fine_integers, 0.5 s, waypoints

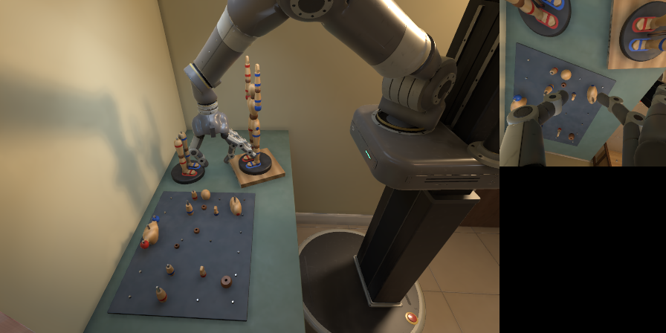R 580 -76 176, -1 5 -100, -96 -27 -1, 51, tips 0 -38 176, 30 125 157, 0 36 178, -30 125 157. Base. Camera 432 597 692, 4 -77 -63, -100 -2 -4
58039,-7650,17612,-24755,18752,582,5077,0,-3815,17592,3034,12451,15722,0,3592,17769,-3034,12459,15657,0,0,0

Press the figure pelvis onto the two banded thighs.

52000,-1137,12034,-25279,18677,31,5045,0,-3850,17585,3034,12446,15733,0,3603,17762,-3034,12422,15674,16,1,9
